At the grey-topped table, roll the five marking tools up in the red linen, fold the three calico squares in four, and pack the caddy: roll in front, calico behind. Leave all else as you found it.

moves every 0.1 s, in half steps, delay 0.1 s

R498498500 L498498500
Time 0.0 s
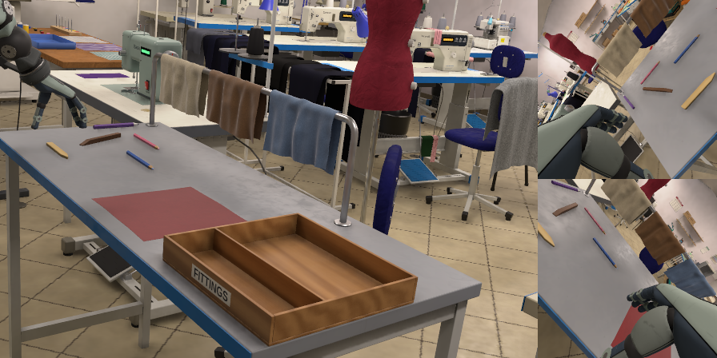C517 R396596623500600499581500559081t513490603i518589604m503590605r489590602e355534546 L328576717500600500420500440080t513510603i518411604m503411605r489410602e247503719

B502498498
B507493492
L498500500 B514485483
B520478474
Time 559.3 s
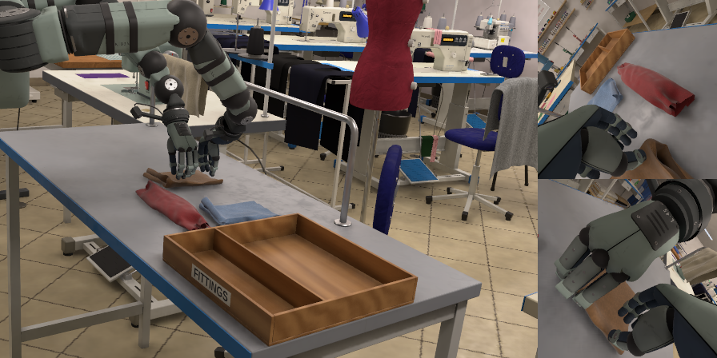C517 R477623654499600502441498581021t512523605i518556605m504556605r489556602e463529589 L461621643498600503441496581018t513476605i518445605m503445605r490445602e398526681

R496486502 L496486502t500504500m500496500
R496494502498500498500 L496494502
hold
R498498500
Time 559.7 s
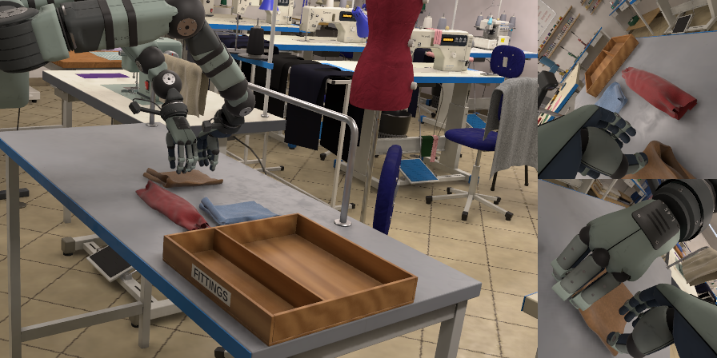C517 R477621654501600500441501581026t512520605i518559605m504558605r489559602e463527589 L461619644499600501441499581026t512480604i518442605m503441605r490441602e397525682

Rr500501500 L498498502i500499500r500499500
R496494502500504500500 L493494509498492498500
R496490504502510502500t501499500i500501500m500501500 L486488521498484498500t500501500i500499500m500499500r500499500
R493484505504518502500 L477480532496476496500
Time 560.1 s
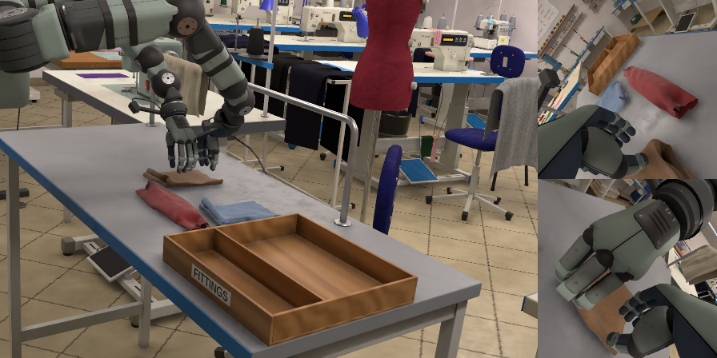C517 R477620654500600500444500583026t512520605i518559605m504559605r489560602e463526589 L460618646500600500437500577027t512480604i518441605m503441605r490440602e395524684

R494480503506522501500r500501500 L472474539497470494500t500502500i500499500m500499500r500499500
R494480503506524501500t500499500i500501500m500501500 L470472543497464494500m500499500
R495480506506526503500m500501500 L470474543497464494500i500499500r500499500
R495480506504526502500 L472474543497466494500i500499500m500499500r500499500e460484542
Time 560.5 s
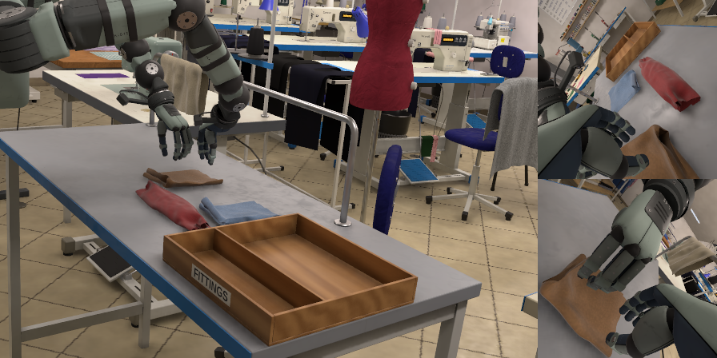C517 R476616655499600504460496591029t513519605i518560605m504560605r489560602e463522584 L455612654505600498420506560029t512482604i518440605m503440605r490439602e387517693

R495480506504526500500t500499500i500501500m500501500r500501500 L474474544497466494500t500501500i500499500m500499500r500499500e458484540
R493478505506528501500 L474478540496470496500i500499500r500499500e465484527
R493476505508530503500t500499500i500501500m500501500 L479480532496474496500i500499500m500499500r500499500
R493474505508532503500t500499500i500501500r501501500 L483482529498478496500
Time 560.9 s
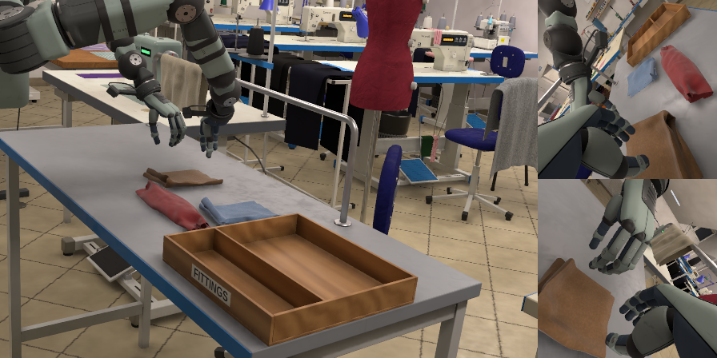C517 R476612657499600508480492598030t513518605i518561605m504561606r489561602e463519580 L450607663510599496409511539031t512482604i518439606m503439605r490438602e379513700

R493472507508534503500t500499500m500501500 L485484529498480496500t500501500i500499500r500499500
R491472507508536503500t500499500i500501500r500501500 L485486529498480496500
R491474507508534501500t500499500m500501500r500501500 L487486527498480498500
R491476507508534499500t500499500 L490486525498480496500
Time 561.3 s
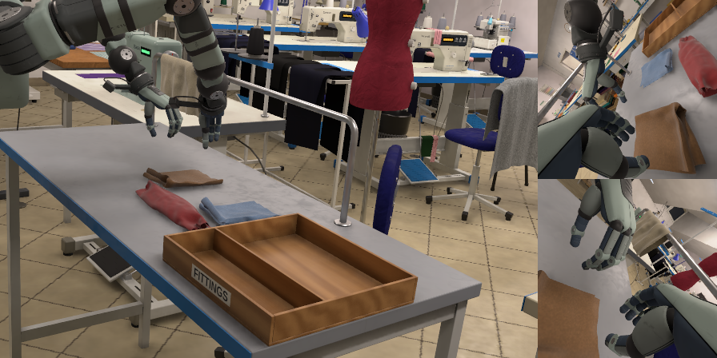C517 R474606659501599514506486599032t513517604i518562606m504562606r490562602e462514576 L447604669513599497404514525032t512483604i518438606m503438605r490437602e374510702

R491478507508534497500t500499500i500501500 L490486525501482494500m500499500
R491478507509534495500t500499500 L492488523501482494500
R489478507509534495500 L492488523500482496500
R489478507509534495500 L494488524502482496500
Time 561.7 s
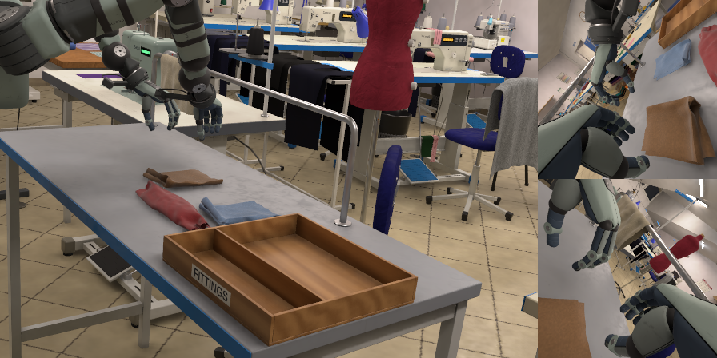C517 R473601660508598520531479593034t512517604i518563606m504562606r490563602e460510576 L446602674518598499402518511033t512483604i518438606m503437605r490437602e370508704

R489480505509534495500t500499500m500501500r500501500e490486519 L494488525503480494500t501501500
R491482505507530495500e492490521 L493486533503476492500
R491482505506526497500 L494480542501470490500
R491484505506524497500 L494478546501468490500
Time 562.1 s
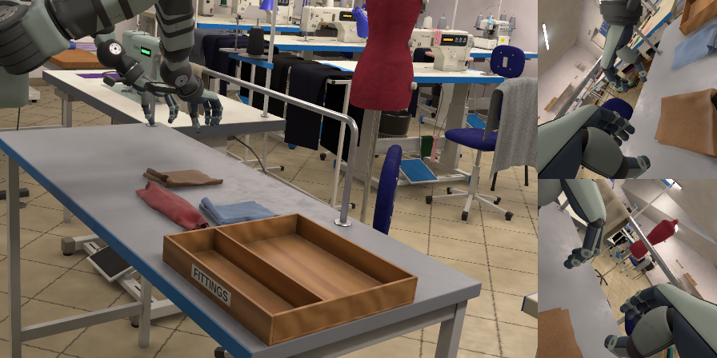C517 R472598662516596522550473582035t512516604i518563606m503563606r490563602e458507580 L445599682523597504403523494034t513484604i518438606m503437605r490437602e368506704

R491486505506524497500 L493478548503466490500i500499500r500499500
R492488503504524496500 L493480548503466490500
R494486503504524496500 L493480548503466490500
R494486503506524497500 L493480548503466492500
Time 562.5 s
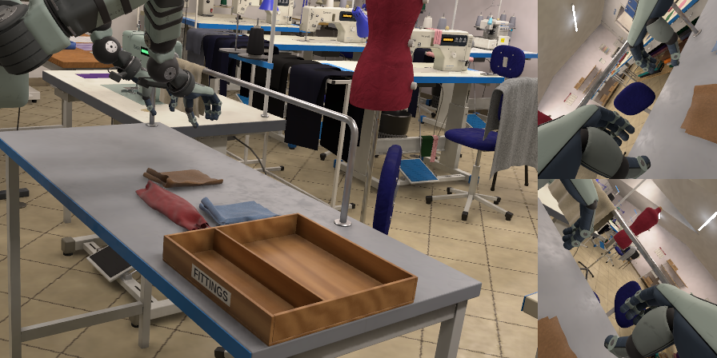C517 R471595663523595523562468571035t512516604i518563606m503563606r490564602e454505587 L444594693528595511410530470034t513484604i518437606m503437605r490437602e367503703

R492486503506524497500 L496478546503466492500
R492488501504520498500 L496480540503470490500e509498491
R494488501504516498500 L495484532503476492500e509502495
R496490502502514498500 L496488524500482496500
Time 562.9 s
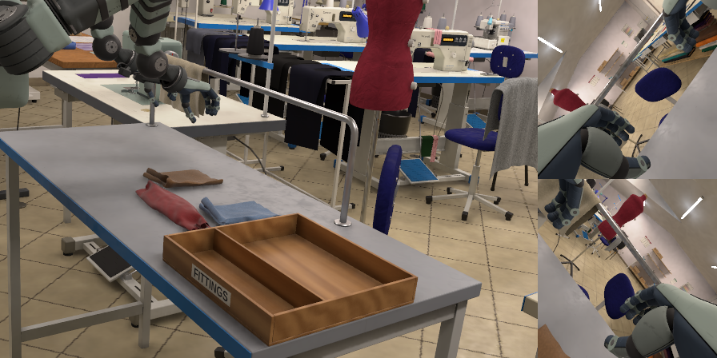C517 R470592664527593523572464560035t512516604i518563606m503563606r490564602e450504595 L443590702531593519420536452034t513484604i518437606m503437605r490436602e368502701

R496492502502510498500 L498490516500486496500
L497496508
hold
hold
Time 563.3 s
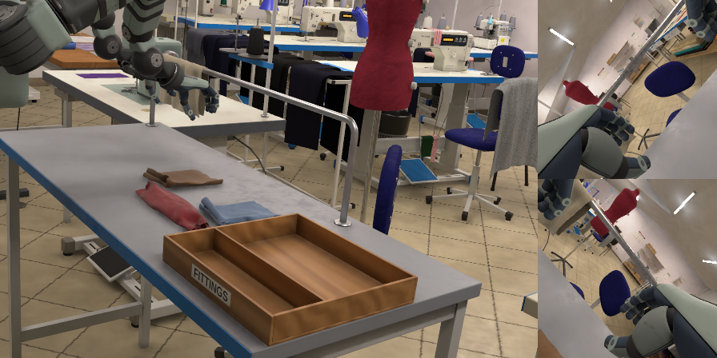C517 R470591664529593523574463556035t512516604i518563606m503563606r490564602e448504597 L443589705531593521424538447034t513484604i518437606m503437605r490436602e369502700

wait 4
L500500496
hold
hold
hold
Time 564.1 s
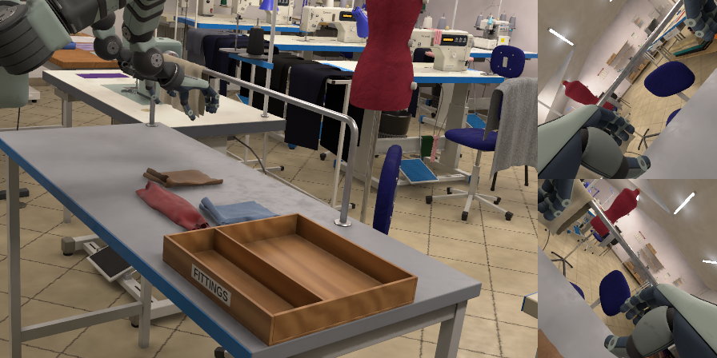C517 R470591664529593523574463557035t512516604i518563606m503563606r490564602e448504597 L443589705531593521424538447034t513484604i518437606m503437605r490436602e369502700

B500503500
B500511500
B500523500
B500535500
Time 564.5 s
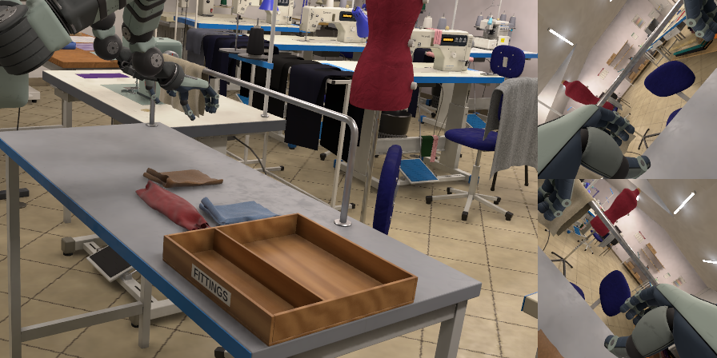C517 R469591666529593523574463556035t512516604i518563606m503563606r490564602e445504601 L442589706531593522424538447034t513484604i518437606m503437605r490436602e366502704

B500545500
B500552500
B500557500
B500559500
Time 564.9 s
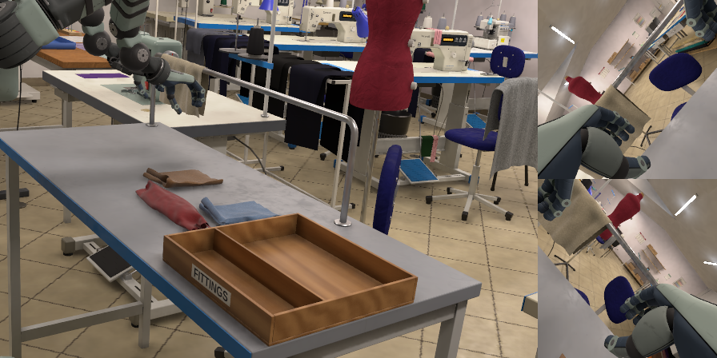C517 R456591683529593523574463557035t512516604i518563606m503563606r490564602e433504619 L429589724531593521424538447034t513484604i518437606m503437605r490436602e354502721

B500560500
B500557500
B500552500
B500545500
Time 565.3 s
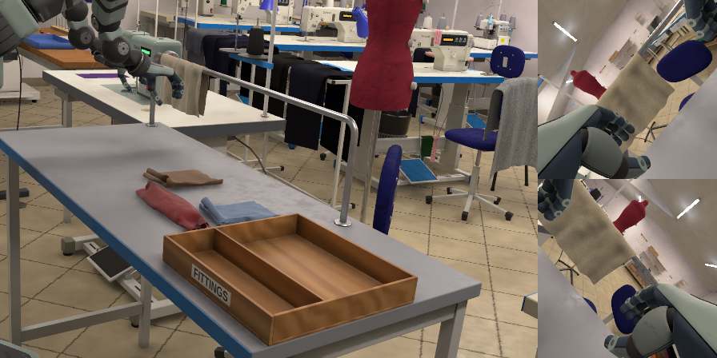C517 R441591704529593523574463557035t512516604i518563606m503563606r490564602e418504639 L415589744531593521424538447034t513484604i518437606m503437605r490436602e339502741

B500535500
B500524500
B500512500
hold
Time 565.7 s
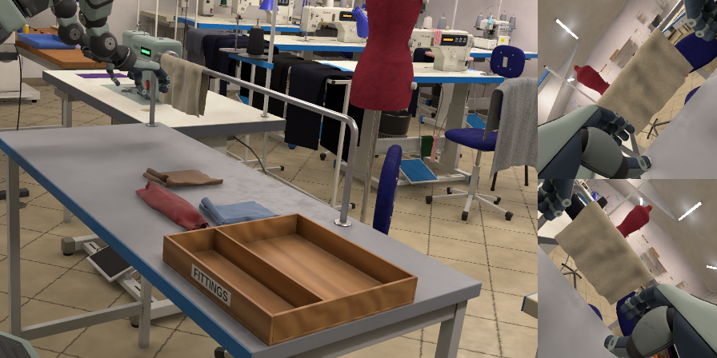C517 R433591715529593523574463557035t512516604i518563606m503563606r490564602e412504647 L406589755531593521424538447034t513484604i518437606m503437605r490436602e333502750

hold
hold
L496498502
hold
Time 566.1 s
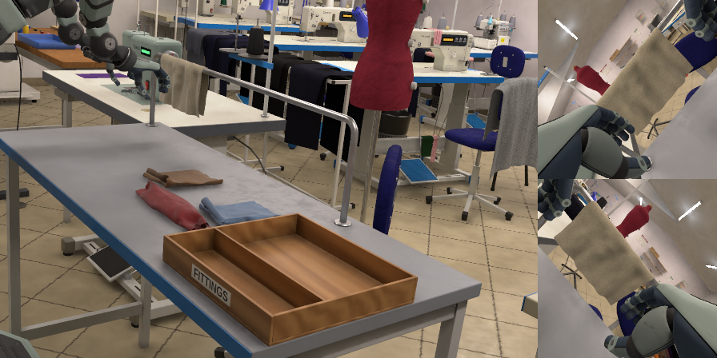C517 R434591714529593523574463556035t512516604i518563606m503563606r490564602e412504647 L407589754531593521424538447034t513484604i518437606m503437605r490436602e333502750

hold
hold
hold
R504490500500500502500 L504490500500500502500
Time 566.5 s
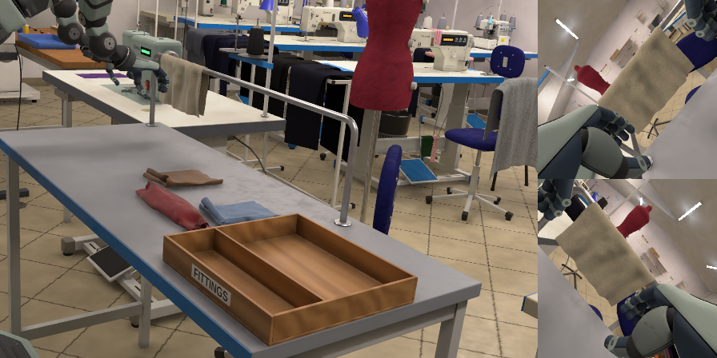C517 R433591715529593523574463557035t512516604i518563606m503563606r490564602e412504648 L407589755531593521424538447034t513484604i518437606m503437605r490436602e332502750

R508480505498500504500 L508480505498500504500
R513470511495500506500 L513470507495500506500
R517462514495500508500 L517462510495500508500
R523452516493500509500 L523452514495500512500
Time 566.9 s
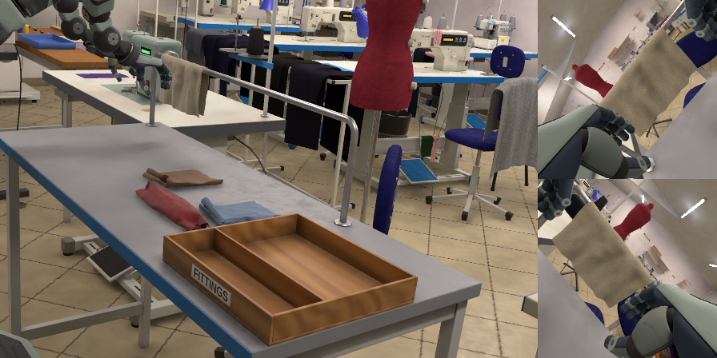C517 R436587717526594520575467557035t512516604i518563606m503563606r490564602e411501644 L409585756528594519423534446034t513484604i518437606m503437605r490436602e330499750

R530444521491500511500 L530444519493500513500
R534444523491500513500 L534444521491500513500
R536446528491500513500 L536448524491500513500
R537452530488500517500 L540454526488500517500
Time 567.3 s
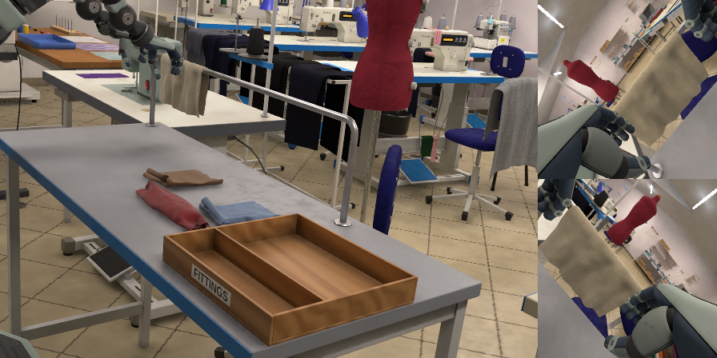C517 R443576721518597514578477559035t512516604i518563606m503563606r490564602e410498642 L415574761519597513420523444034t513484604i518437606m503437605r490436602e328495747

R537460528486500521500 L539460528488500519500
R539466528484500523500 L541466528488500519500
R539472528484500523500 L541474528486500519500
R537480528484500523500 L539482528486500519500
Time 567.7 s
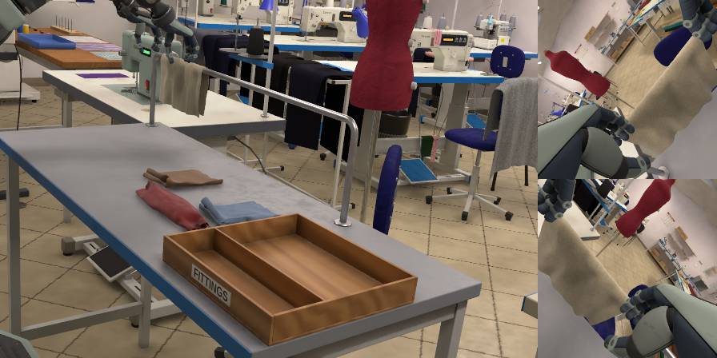C517 R451568728503600503580496560035t512516604i518563606m503563606r490564602e408500650 L424566767505600504418507443034t513484604i518437606m503437605r490436602e336498743

R537488528486500523500 L537488528488500517500
R538498526490500517500 L536496526491498513500
R538506526493500509500e474590584 L534504523493498511500
R530512521495500506500e483600567 L528512519495500508500
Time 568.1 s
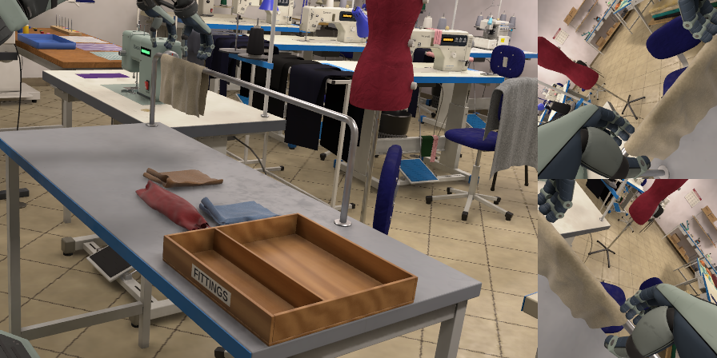C517 R460567734489599492579514560035t512516604i518563606m503563606r490564602e403515667 L432564773493600495419492442034t513484604i518437606m503437605r490436602e350508736

R522510518498500504500e500598540 L521514514495500506500
R517508512500500504500e517584512 L513512511
R506508501498500502500e524554496 L508506505498500502500
R499508492496502502500e517528490 L500502500
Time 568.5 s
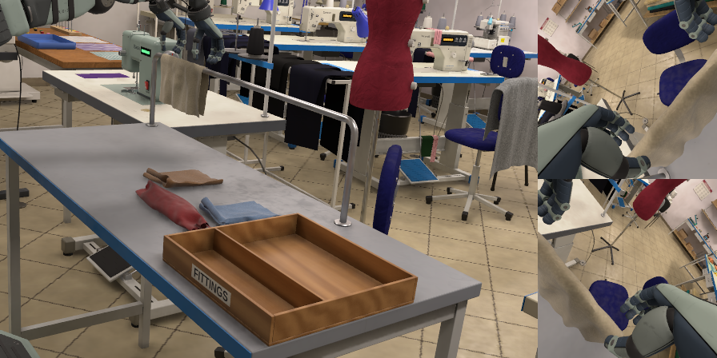C517 R465569739485598490578518560035t512516604i518563606m503563606r490564602e404531672 L437567776489599492419487443034t513484604i518437606m503437605r490436602e358520732

Le508518497
Re504504496
hold
hold
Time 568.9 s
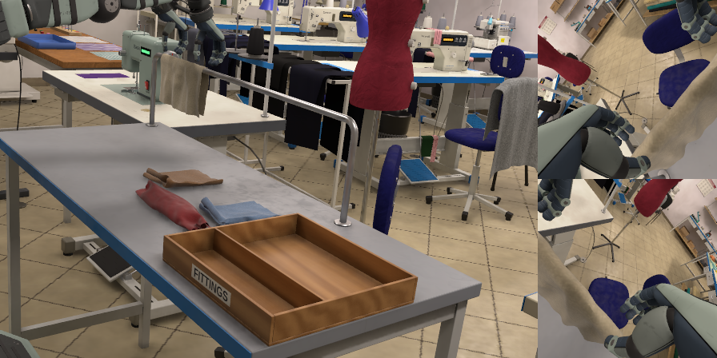C517 R465570738484598488578520559035t512516604i518563606m503563606r490564602e406532671 L438567776489599492419486443034t513484604i518437606m503437605r490436602e359521732

L494502497
hold
hold
R493502491e496488498 L492502495
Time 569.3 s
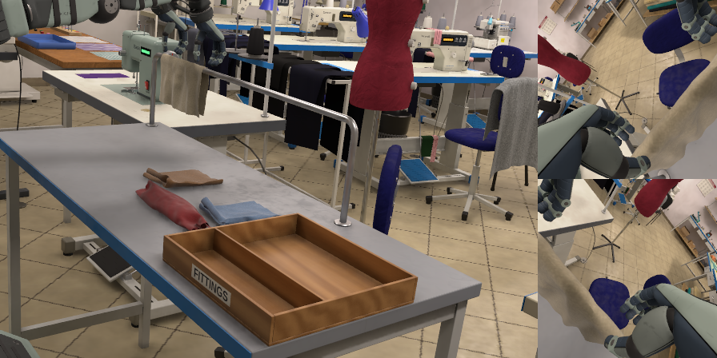C517 R465570739484598489578519559035t512516604i518563606m503563606r490564602e406532671 L438567776489599492419486443034t513484604i518437606m503437605r490436602e359521732

R491506491t500501500i500499500m500499500r500499500e492476499 L490506495t500499500i500501500m500501500r500501500
R491508493e492476497 L490510495
R491510493t500502500i500498500m500498500r500498500e496480496 L490512495t500498500i500502500r500502500
R491514491t500504499i500497499m500498499e498486496 L490514495t500496500i500503500m500501500
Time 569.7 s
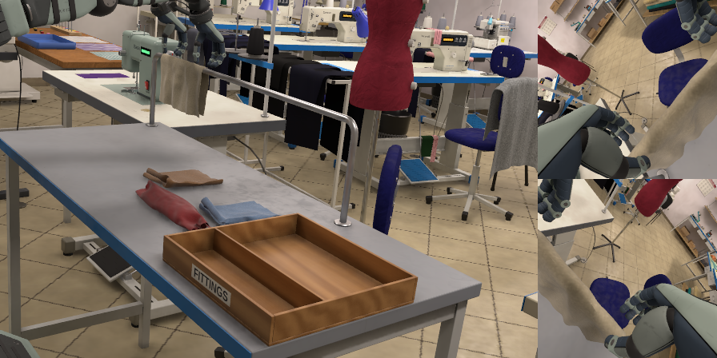C517 R465571738484598489578519559033t512516604i518562606m503562606r490563602e404526671 L437569776489599492419486443033t513483604i518438606m503438605r490437602e358520733

R491514491t500501500i500499500m500498500e498492498 L490514495t500499500i500502500
R493510493m500499500r500499500e500498498 L492510495r500501500
R493508493e500504500 L492508495m500501500
R495504493e502510502
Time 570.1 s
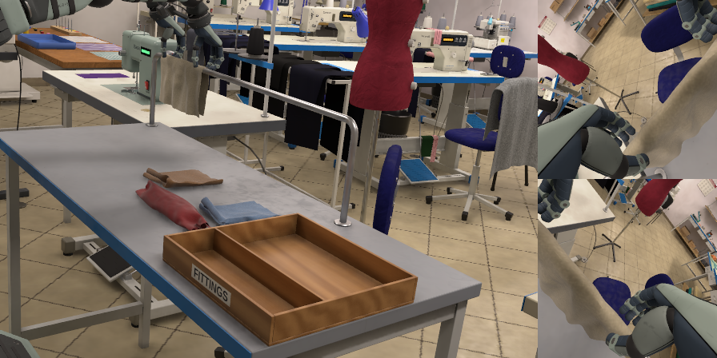C517 R464574738484598489579519559030t512518604i518561605m504561605r490561602e403522670 L437572776489599492419486443030t513482604i518440606m503439605r490439602e357520734

Re502512502 L494500497
hold
Rt500501500i500498500m500498500r500498500 Lt500499500i500502500m500502500r500502500
Rt500502500m500499500r500497500 Lt500498500m500501500r500503500
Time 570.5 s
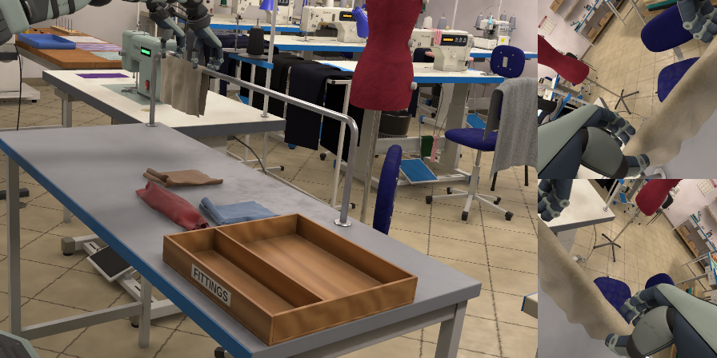C517 R464575737484598489579519559030t512518604i518561606m504560605r490561602e403522670 L437572776489599492419486443029t513482604i518440606m503440605r490439602e357520734

Rt501506499i500496499m500498499 Lt500494499i500504499m500502499
Rt500502500i500498500m500499500r500499500 Lt500498500i500501500m500501500r500501500
Rt500503500i500498500m500498500r500497500 Lt500497500i500503500m500502500r500503500
Rt500499500i500500501m500499500r500499500 Lt500501500i500500501m500501500r500502500
Rt500500501r500498500 Lr500502500
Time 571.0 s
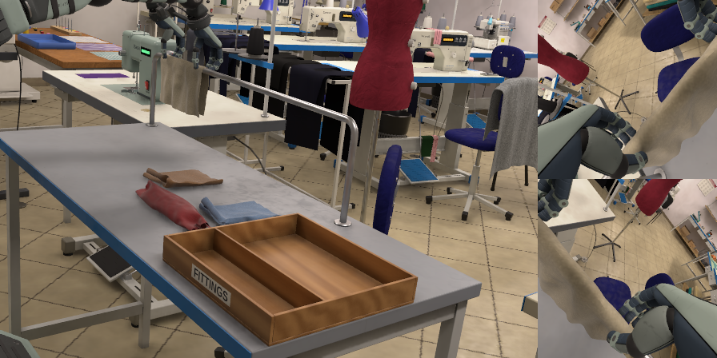C517 R464575737484598489579519559024t513521604i518557605m504558605r490557602e403522670 L437572776489599492419486443023t513478604i518443605m503442605r490443602e357520734

Rt500504499i500497499m500499499 Lt500496499i500503499m500501500r500505500
Rt500501500i500498499m500499500 Lt499500500i500502499r500501500
Rt500502499i500497499m500500501 Li500503499m501500500r500501500
Rt500504499i500496499m500499500r500497500 Lt500497500i500504500m500501500r500503500
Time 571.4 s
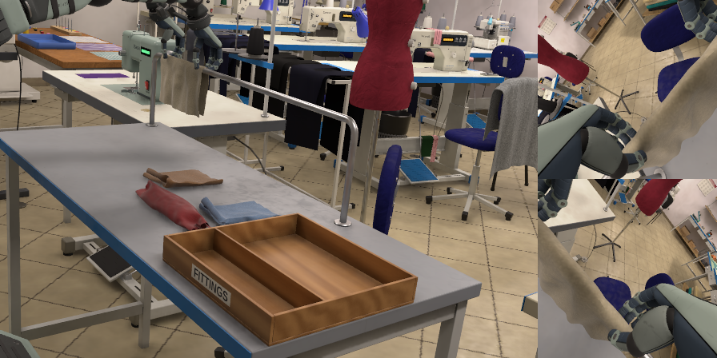C517 R464575737484598489579519559020t513523604i518555605m504557605r490556602e403522670 L437572776489599492419486443021t512478604i518446605m504443605r490445602e357520734

Ri500497500r500495500
Rt500499501i500501501m500498500r500499500 Lt500500501i500499500r500501500
Rt500500501i500500501m500497500r500499500 Lt500499500i500501500m500503500r500499500
Rt500501500i500499500m500499500r500498500 Lt500498500i500503500m500501500r500502500
Rt500505499i500497499m500499500r500496500 Lt500495499i500504500m500501500r500504500
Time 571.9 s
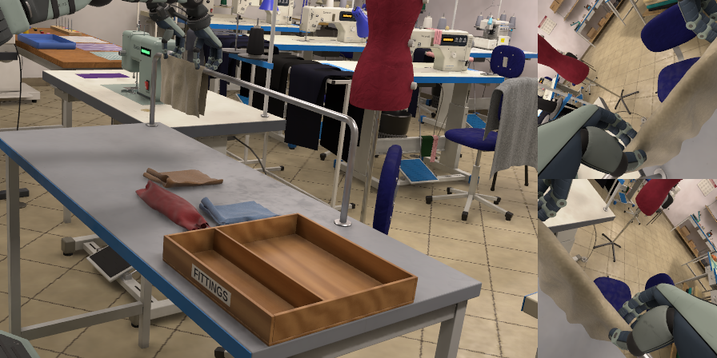C517 R464575737484598489579519559017t513525604i518554606m504555605r490553602e403522670 L437572776489599492419486443018t513476604i518446605m503445605r490447602e357520734

Ri500497499m500499500r500496500 Lt500499500i500502500m500501500r500502500
Rt500501500i500497500m500497500r500498500 Lt500497500i500505499m500504500r500504499
Rt500503500i500496500m500496500r500495500 Lt500496500i500507499m500505500r500507499
Rm500496500r500494500 Lm500505500
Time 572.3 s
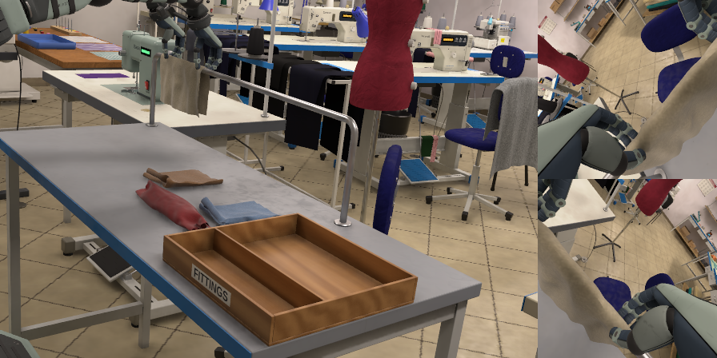C517 R464575738484598489579519559014t513526604i518553605m504553605r490551603e403522670 L437572776489599492419486443014t513474604i518447606m503447605r489449603e357520734

Rt500504500i500494500m500495500r500494499 Lt500495500i500502499m500505500r500504499
Rt500503500i500494500m500495500r500492499 Lt500498499m500506499r500501499
Rt500501500i500493500m500494500r500497499 Lt500498499m500506499
R493502491500500500500i500497499m500493499 Lt500495499i499503500m500503499r501502499
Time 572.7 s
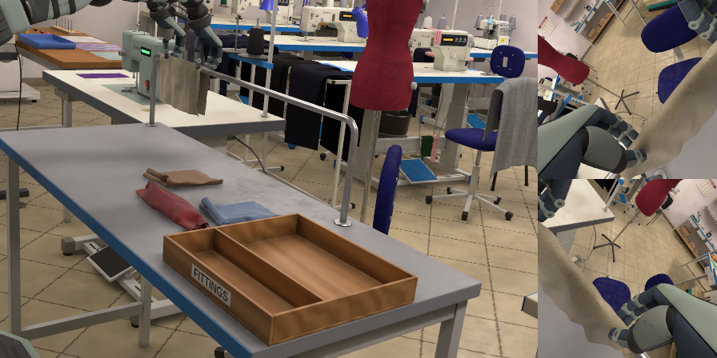C517 R464574738485598489579519559013t513525605i518550607m504551606r489548604e403522670 L437572776489599492419486443014t513475605i518449605m503449606r489450603e357519734

Rm500492499 Lt501490498i499505499m500504498
R491502491t500506499i499493498m500496498r501497499
Rt501509498i499491498m500495497
hold
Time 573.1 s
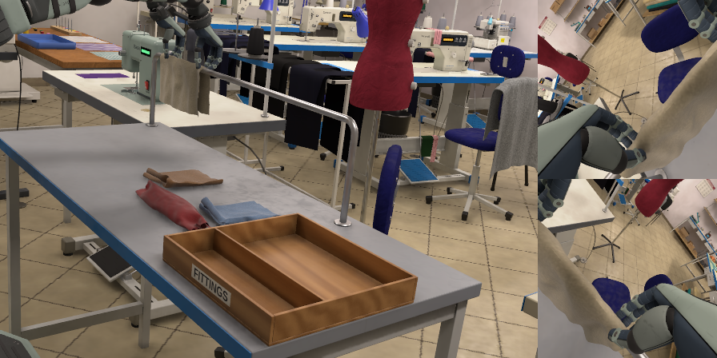C517 R465574738485598489578519559012t513525605i518549607m503550607r489547603e403522670 L437572776489599492419486443012t513474605i517449606m503449606r490451603e357519734

Rr500497499
Ri499491497
hold
hold
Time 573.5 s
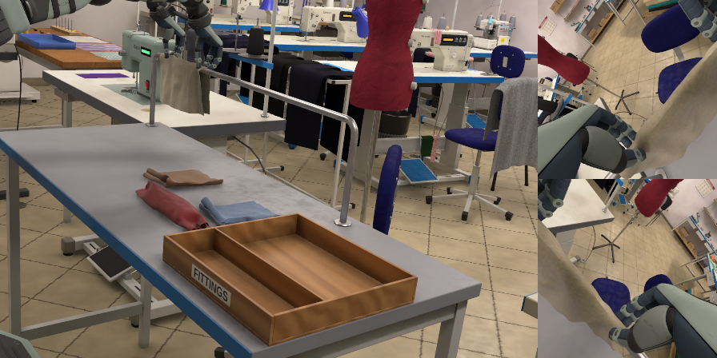C517 R465574738485598489579518559011t513526605i518549607m503549606r489547603e403522670 L437571776489599492419486443012t513474605i517449606m503449606r490451603e357519734

Rt501508498
hold
hold
R493504493t501510498i500490497 Lt501490497i500505498
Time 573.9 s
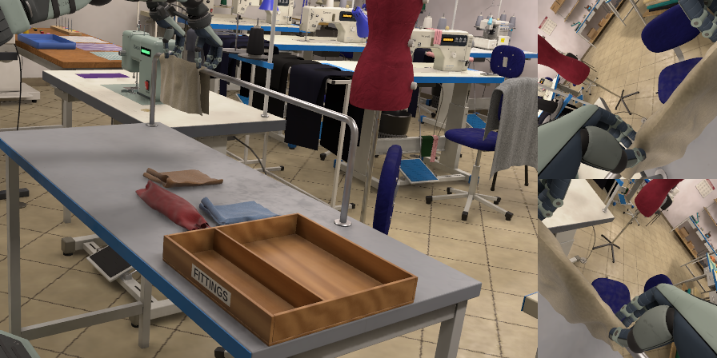C517 R465574738485598489579518559011t512526605i518549607m503549606r489547603e403522670 L437571776489599492419486443012t513474605i517449606m503449606r490451603e357519734

L492504495
R495504493
R495504493t501510497m500495498 L494502495m501504499
R493502493
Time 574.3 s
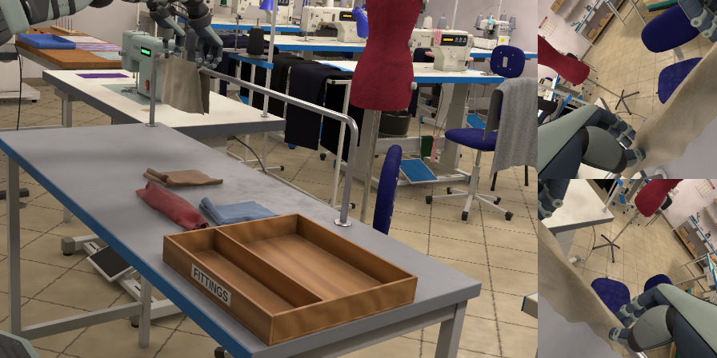C517 R465574738485598489579519559010t512526605i519548607m503548606r489545603e404524670 L437571776489599492419486443011t513473605i518449605m503449606r490451603e358520734

Rr500498499 L494500495
R495502493t501510497
R495500493 L494498495
Ri498491497
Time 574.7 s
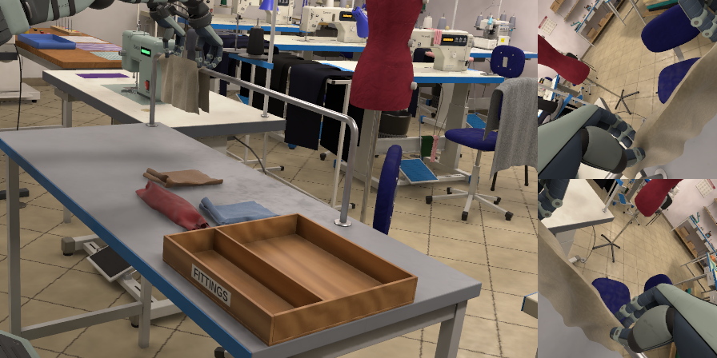C517 R465574738485598489579519559007t512528604i519547607m503547605r489544602e404525670 L437571776489599492419486443009t512472604i518450605m503449606r490451602e358520734

R493502493 L494500495t501493498
Lt501493498i500504499
R495502493 L494500497r500501500
Rt501506498i500494498m501497499 L494500497
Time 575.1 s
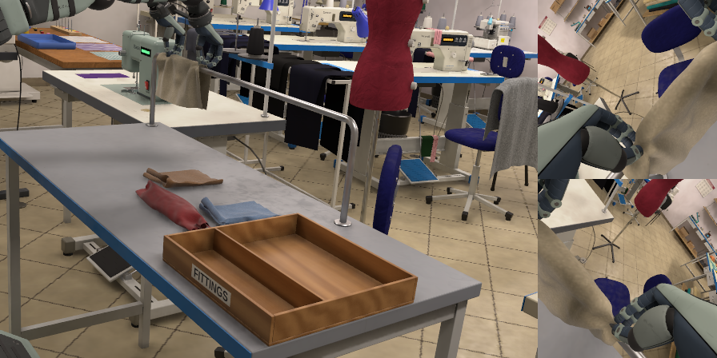C517 R465573738485598489579519559000t512532603i517544606m503546605r489544602e404525670 L437570776489599492419486443004t513468603i518452604m504451605r490452602e358520734

R495500493 L496500498
hold
R494500495 L494498497m500502499r500501500
R494498495 L494498497
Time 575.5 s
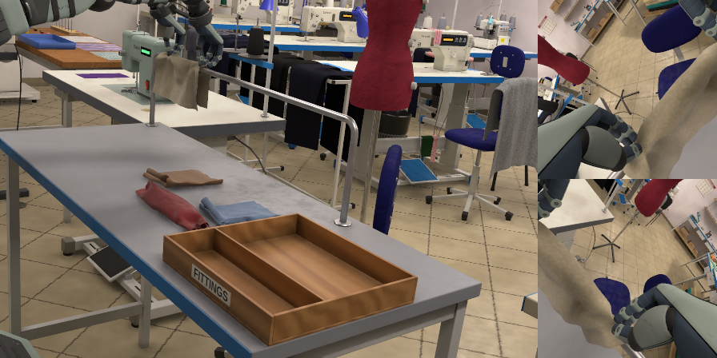C517 R465573738485598489579519559000t513532603i518543606m504545605r489544602e404526671 L437570776489599492419486443001t513466603i518453604m504452605r490453602e358521733

L494496497
R495496493
L494496497r500501500
R495494493 L494496497
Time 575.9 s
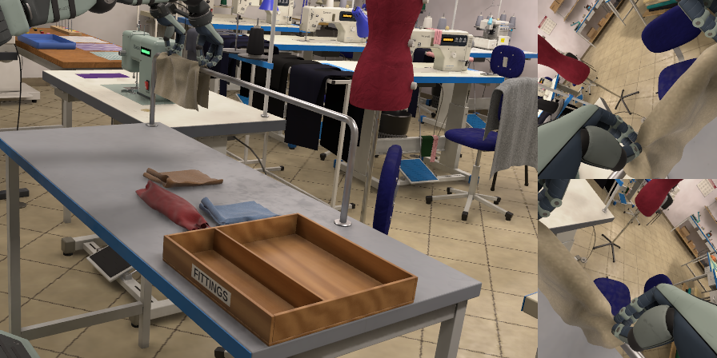C517 R465572738484598489578519559000t513531603i518543606m504545605r489544602e404526671 L437570776489599492419486443001t513466603i518453604m504452605r490454602e358520733

L496496498
R497496494 L496496498
R497494494 L494496497r500501500
L494494495
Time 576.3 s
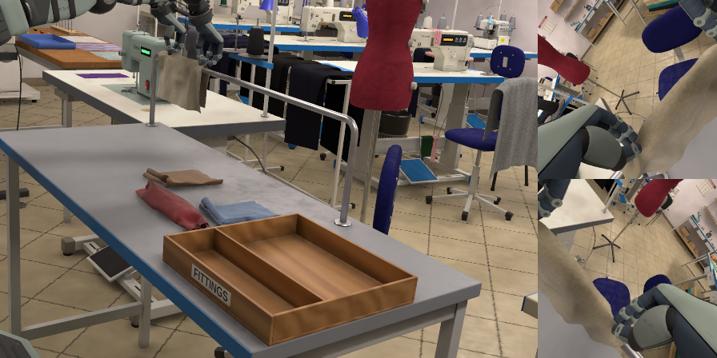C517 R465572738485598489578519559000t513532603i518543606m504545605r489544602e405528671 L437569776489599492419486443000t513466603i518453604m504453605r490455602e358521733

R495496493 L494494495
hold
L494498497r500501500
hold
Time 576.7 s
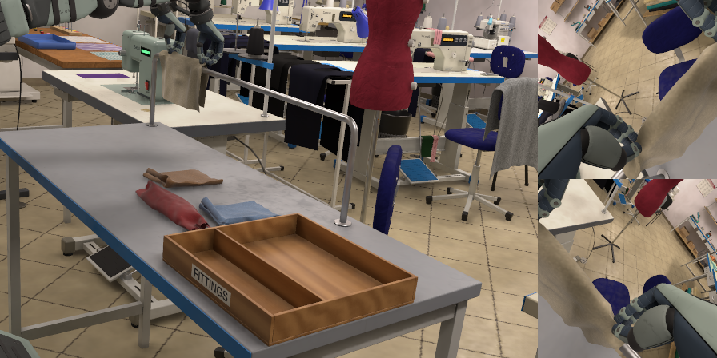C517 R465571738485598489578519559000t513532603i518543606m504545605r489544602e405529671 L437568776489599492419486443000t513466603i518453604m504453605r490456602e359521733

hold
hold
Lr500501500
hold
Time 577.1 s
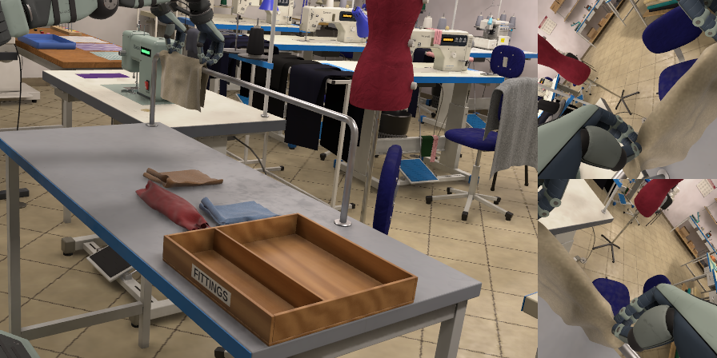C517 R465571738485598489578519559000t513532603i518543606m504544605r489544602e405530671 L437568776489599492419486443000t513466603i518453604m504453605r490456602e359521733

L490500495
hold
L492498495
hold
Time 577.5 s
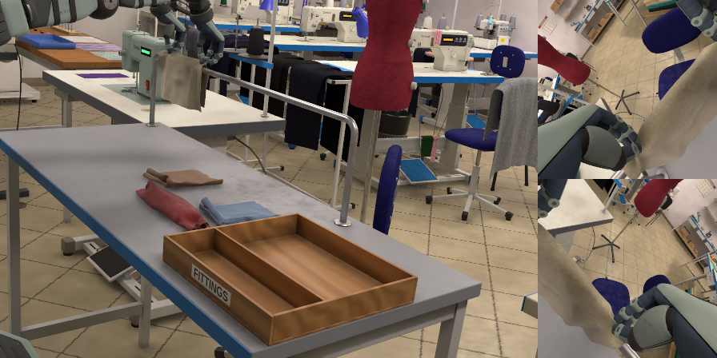C517 R465571738485598489578519559000t513532603i518543606m504544605r489544602e405530671 L437568776489599492419486443000t513466603i518453604m504453605r490457602e358520733

hold
hold
hold
hold
